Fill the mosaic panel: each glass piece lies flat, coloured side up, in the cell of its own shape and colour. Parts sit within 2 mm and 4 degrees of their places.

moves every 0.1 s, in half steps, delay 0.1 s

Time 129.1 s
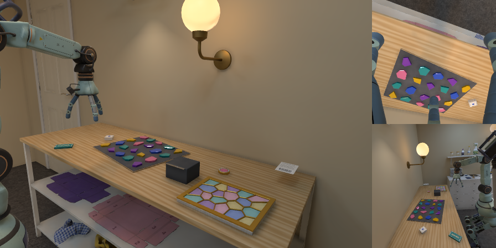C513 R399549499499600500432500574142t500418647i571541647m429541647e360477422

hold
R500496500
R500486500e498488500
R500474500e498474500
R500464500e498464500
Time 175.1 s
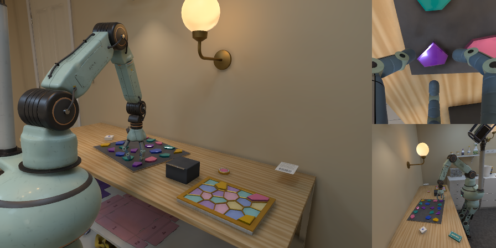C513 R444608528499600500598501519060t500462647i533519646m467519646e431469488

hold
hold
R502512500t500506500i496498500m504498500
R502526500498500500500
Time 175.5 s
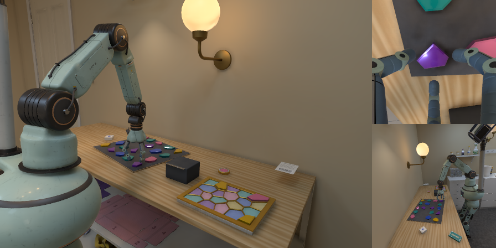C513 R444609528499600500598501519060t500462647i533519646m467519646e431469487

R502532500t500506500i496498500m504498500
R500528500t500506500i496498500m504498500
R500516500t500506500i496498500m504498500
Rt500506500i496497500m504498500
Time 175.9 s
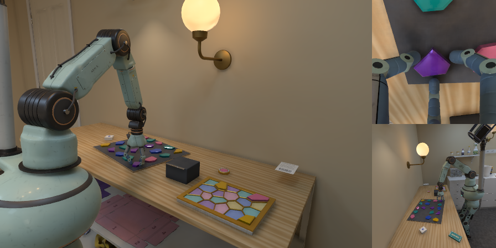C513 R444615527499600499598501519048t500470647i528517646m472517646e433473491

Rt500506500i496497500m504497500
Rt500506499i496498500m503497500
Rt500506499i496498500m504497500
Rt500501500i496498500m499500500
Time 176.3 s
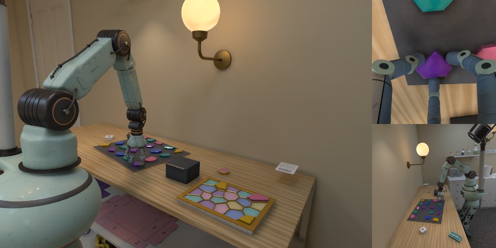C513 R444615528499600499598501519037t500477647i524514646m475515647e433474491

Rt500502499i499499499m502498499
Rt500505498i495496498m507496498
Rt500509496i492495496m511494496
Rt500507497i493496497m509495497
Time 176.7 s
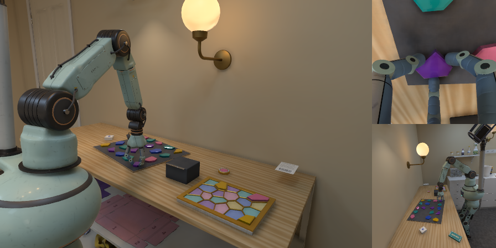C513 R444615528499600499598501519036t500477647i523513646m476514647e433474491

Rm507495497
Rt500506498
R500496500
R500478500
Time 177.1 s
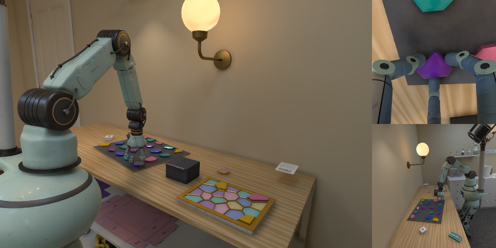C513 R444615528499600499598501519035t500478646i522513646m476514646e433474491

R502454498500498500500
R507424495500488500500
R516406486500472500500
R539420470500450500500m508494497
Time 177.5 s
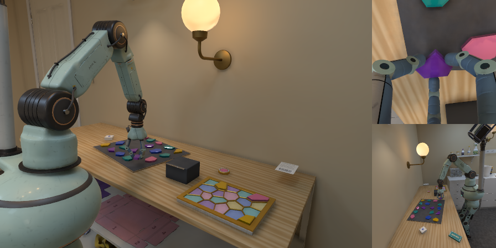C513 R446602527499600500597501525035t500478646i522513646m476514646e431467486

R564450453500434500500t500507497i492496497m510494496
R578478445498426500500t500508497i491495497m511493496
R582494442498424500500t500509497
R582500442498424500500
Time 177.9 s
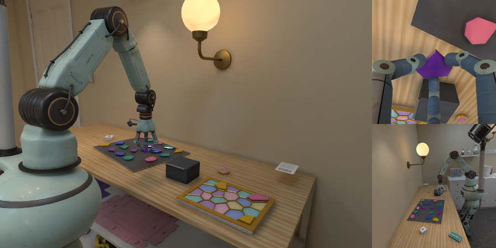C513 R462593515499600500567501574035t500478646i522513646m476514646e437458473

R580500442500424500500m511493495
R580500442500424500500i491494496
R580500442498424498500
R582502442498422498500
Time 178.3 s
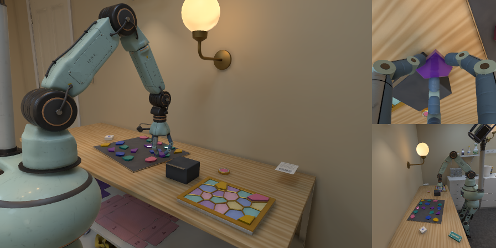C513 R478593504499600500523500597034t500478647i522513646m476514646e444458467

R580500442500424500500
R580500442500424500500
R582500442500422498500
R580500442500422498500
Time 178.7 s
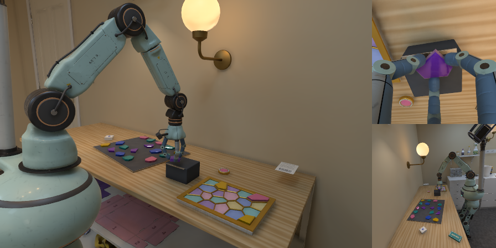C513 R498593489499600500459499591034t500478647i522513646m476514646e456460459

R580500442500424498500
R582500442500424498500
R580500442500424500500
R580500442500424500500
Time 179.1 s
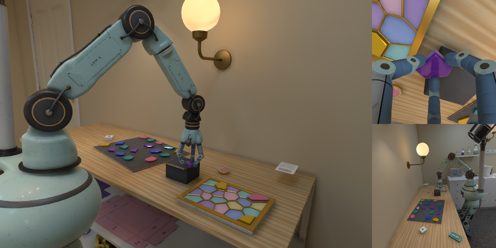C513 R514593478499600501420499560034t500478647i522513646m476514646e463463454

R582504440500424498500
R585514439500430498500
R582526440500442498500i490496497m510492496
R566544454500462498500
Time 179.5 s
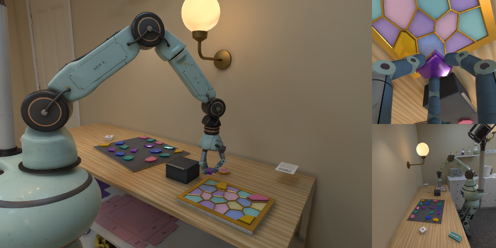C513 R534596463499600501400499505034t500478647i522513646m476514646e475472445

R541554470500484498500
R520548487
R504532499
R498516500
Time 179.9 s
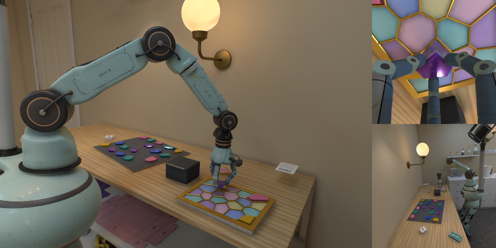C513 R540605459499600501400499498034t500478647i522514646m475513646e481479443

Ri492494496m512493495
R500500500
hold
hold
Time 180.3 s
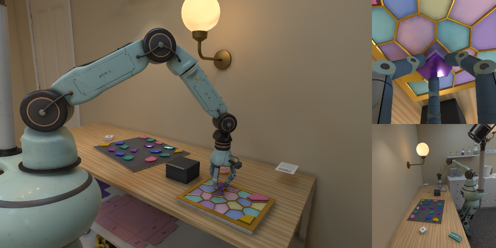C513 R540607459499600501400499498034t500478647i522513646m476514646e482481444

R498510500500496500500
R498520498500494500500
R500524498
R500520500500498498500
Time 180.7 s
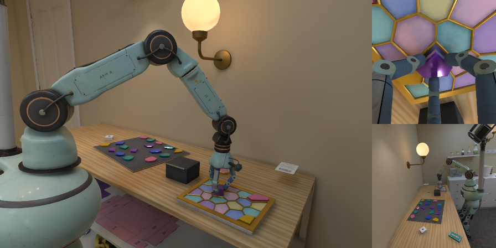C513 R540609459499600501400499495034t500478647i522513646m476514646e483482444

R500512500
hold
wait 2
Rt500504498i495498498m506496498
R500502500500502502500t500501500i499500500m501500500
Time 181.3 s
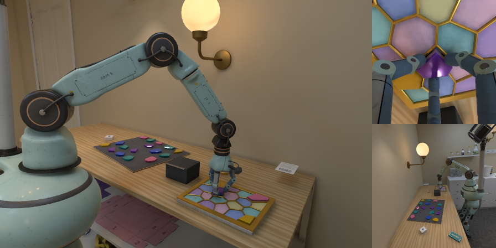C513 R540612459500600501400500495035t500478647i522513646m476514646e484484444

Rt500498500i502501500m498501500
Rt500496500i504502500m496502500
R500494500t500487500i509505500m491505500
R500484500t500479499i515508500m486508499
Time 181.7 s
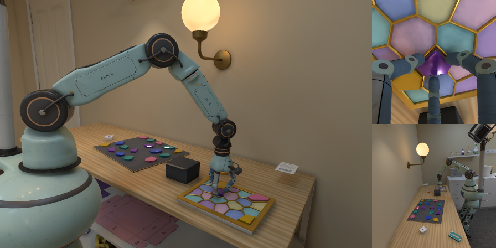C513 R540612459499600501400499496041t500475647i525515646m473515647e484484444

R500464500t500484500i511506501m490506500
R495446503i507504500m495503500
R481430517
R464420537
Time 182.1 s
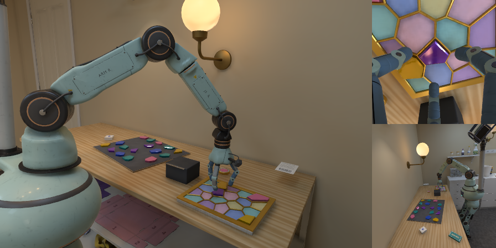C513 R539603459499600501400499496070t500457647i537521647m462522647e481479444

R440444561500502500500
R422476581
R417492590500502502500
R415498590500502502500
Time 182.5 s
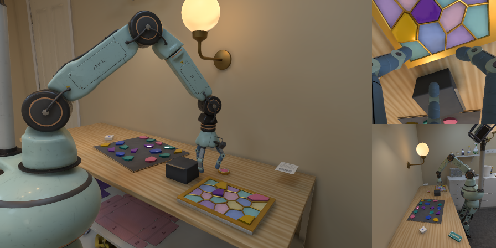C513 R525592474500600501400500497070t500457647i537522646m463522647e470468449

R413500589500502500500
R413500589500502500500
R415500590500502502500
R415500590502504502500
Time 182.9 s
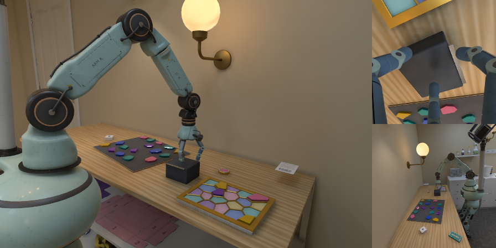C513 R506592494500600500400500498070t500457647i537522646m463522647e460464459

R415500588
R413500589
R413500591500502500500
R415500590
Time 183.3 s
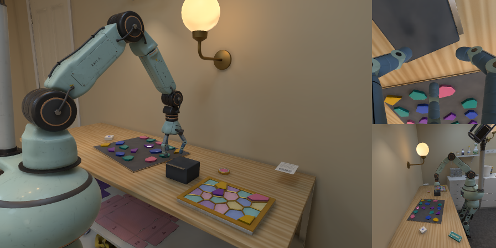C513 R484592516500600500400500501070t500457647i537522646m463522647e448463472

R413500589500502502500
R415500588502502502500
R415500590502502502500
R415500590
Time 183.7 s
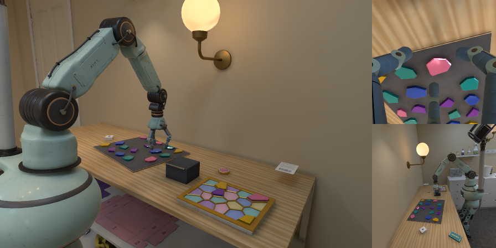C513 R465592536500600500400500502070t500457647i537522646m463522647e438466482

R415500590500502500500
R415498590500504500500
R413500591
R413500589502502502500
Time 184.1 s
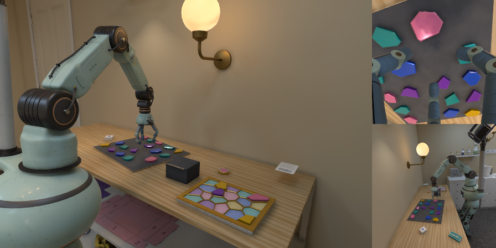C513 R448592553500600499400500504070t500457647i537522646m463522647e431471489

R415500588502502502500
R413500589502502500500
R413502591502502500500
R415506590
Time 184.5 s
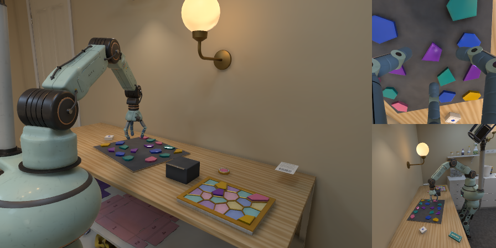C513 R427592576499600500400500506070t500457647i537522646m463522647e418484502

R422522583502502500500
R430540574
R454556549
R476564526
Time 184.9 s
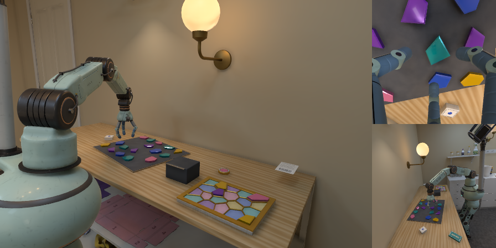C513 R413598590500600499400500507070t500457647i537522646m463522647e411499509

R492550511
R500532502
R502514500
hold
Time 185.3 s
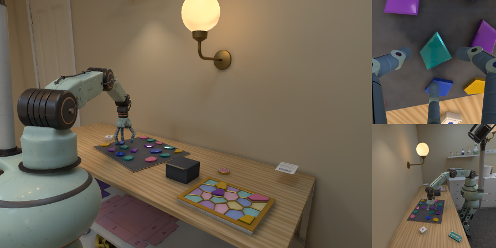C513 R411608592499600500400499507070t500457647i537522646m463522647e409511512

hold
hold
R500510498t500505500i496497500m504497500
R500520498498500500500
R500524498t500505500m504497500
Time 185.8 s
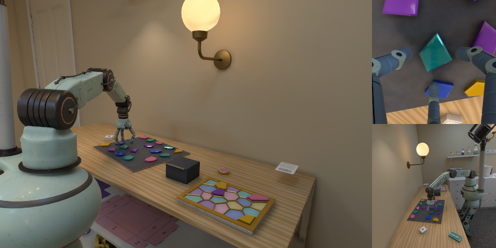C513 R411610592499600500400499507067t500459647i536521646m464521647e409511512

R500524498t500505500i496498500m505498500
R500520498t500505500i496498500m505498500
R500516500t500506500i496498500m505498500
R500510500t500506500i496498500m505497500
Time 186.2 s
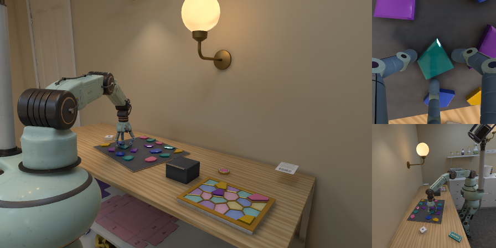C513 R411615591499600499400500507054t500466647i531518646m470518647e409515513

Rt500506500i496498500m504497500
Rt500506500i496498500m504497500
Rt500500499i496498500m500499500
Rt500502499i499499500m502499499
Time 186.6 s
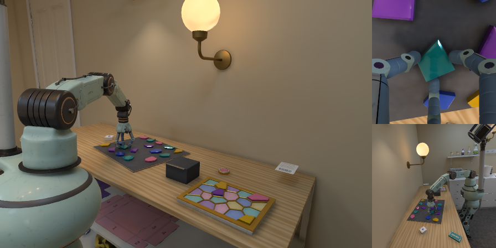C513 R411615591499600499400500507047t500470647i528516647m472516647e409516513

Rt500505498i496497498m507496497
Rt500510497i492495497m511494496
Rt500511497i489494496m513492496
Rm512492496
Rm511492496
R500498500
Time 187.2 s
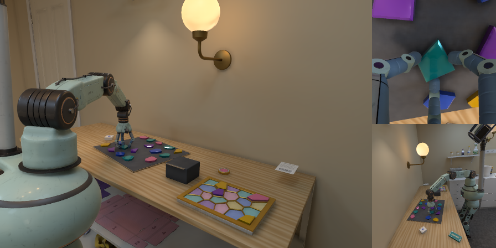C513 R411615591499600499400500507044t500471647i526516646m474516646e409516513

R500480500
R500458500
R503428496500504500500
R512408488500508500500
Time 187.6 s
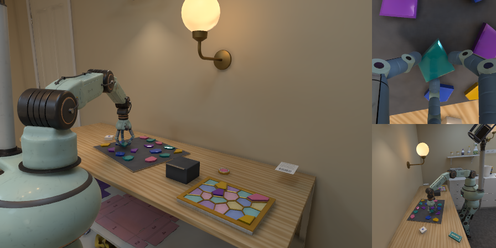C513 R411609591500600499400500507044t500471647i526516646m474516646e409512512

R540416466500516500500
R568442440500526500500
R585470426500532502500
R592490419498536502500
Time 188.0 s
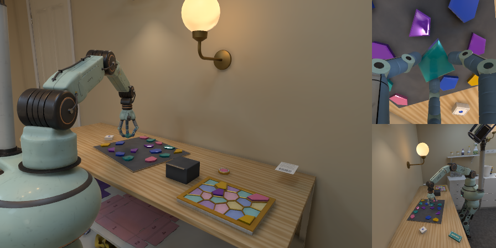C513 R424593580499600501403499525044t500471647i526516646m474516646e417488504

R592500419498538500500
R592500419498538500500
R594500418498538500500i490493496m511491496
R592500419498536500500
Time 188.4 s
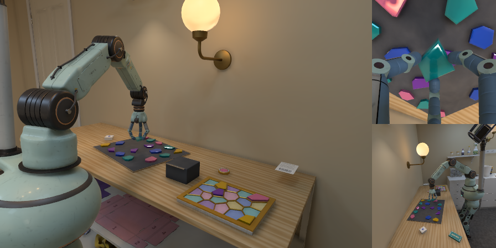C513 R442593564499600500413499549044t500471647i526516646m474516646e425479497

R592500419500536500500
R592500419500538500500
R594500418498538500500
R592500417498538500500
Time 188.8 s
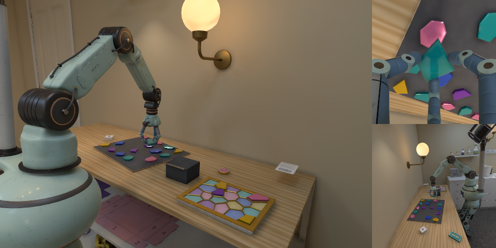C513 R463593546498600501431498572044t500471647i526515646m473516646e436472488

R592500419498536500500
R592500417498536498500
R592500419498538498500
R592500417500538500500
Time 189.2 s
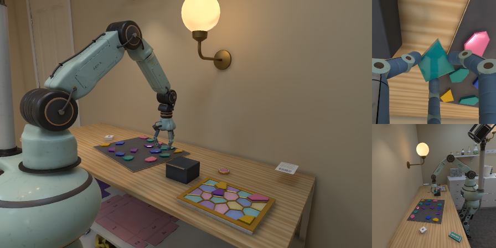C513 R483593528499600501454499589044t500471647i526515646m473516646e446468479

R594500418500538500500
R594500418498538500500
R594500418498538500500
R594500420498536500500
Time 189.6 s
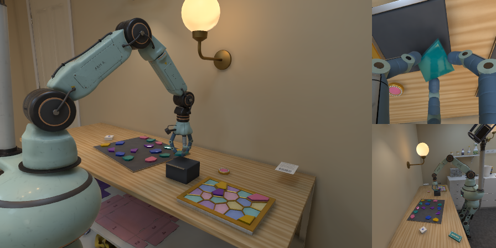C513 R504593510498600501481499598044t500471647i526515646m473516646e457468470

R592500417498536500500
R592504419500534498500
R587516423500524498500
R580528430498514500500
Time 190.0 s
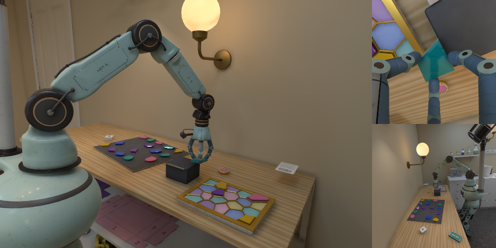C513 R524594492499600501507499600044t500471647i526515646m473516646e468472460

R559544449498508500500
R537552469i491493497m510491496
R516544486500500498500
R503530496
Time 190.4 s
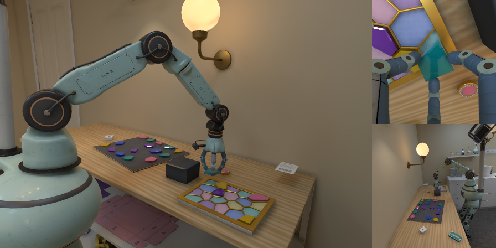C513 R536604482498600501512500599044t500471647i526515646m473515646e477481456

R500514500
hold
hold
hold
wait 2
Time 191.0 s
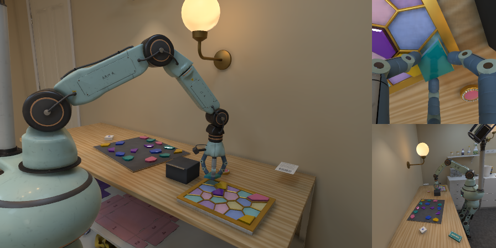C513 R536606482499600501512499599044t500471647i526515646m473515646e479483456

R500500502
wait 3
R498510500
R498520498498498498500
R498522500
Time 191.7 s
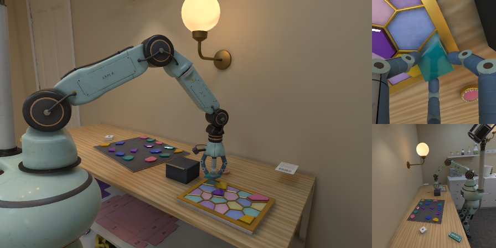C513 R536607482499600501512499599044t500471647i526515646m473515646e479484456

R498520500i492492497
R500514500
hold
hold
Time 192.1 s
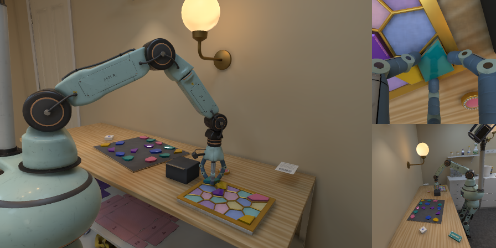C513 R535612482500600500511500599044t500471647i526515646m473515646e480486457

hold
R500500500500500502500t500505498i496497498m505496498
R500502500t500501500i499500500m501500500
Rt500498500i502501500m498501500
Rt500496500i504502500m496502500
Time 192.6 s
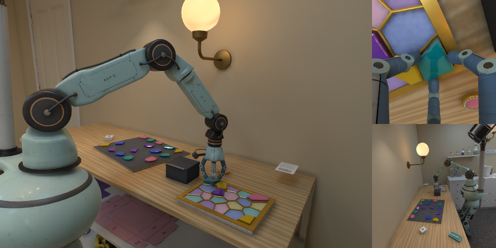C513 R536612482499600500511500599046t500469647i527515646m473516647e480487457

R500494500t500489500i509505500m491505500
R500484500t500487500i510506500m490506500
R500466498t500491499m493504500
R498448502500496500500
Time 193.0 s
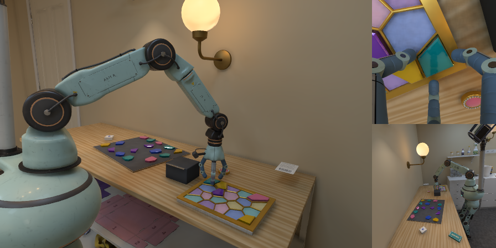C513 R536610482499600500511500599063t500460647i534519646m466520647e480486457

R487430516500486500500
R472422536500474500500
R453442563500462500500
R438472585500454500500
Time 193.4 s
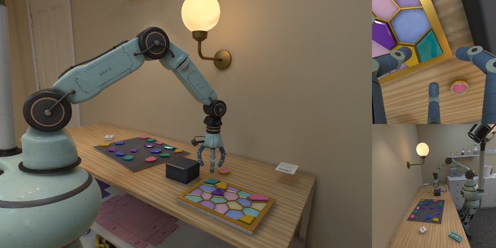C513 R531594487499600500497500600071t500456646i537521646m463521647e471474458

R430492594500450502500
R428498598502450502500
R428500598502450500500
R428500598500450500500
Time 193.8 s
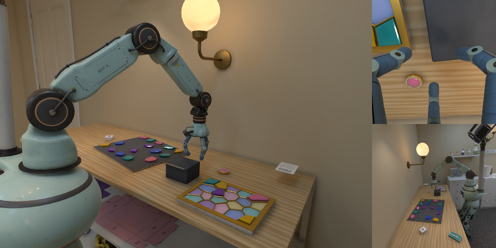C513 R516592508499600500460500592071t500456646i538521646m463521647e463473469

R428500598500450500500
R428500598502450500500
R428500596502450502500
R428500596502450502500
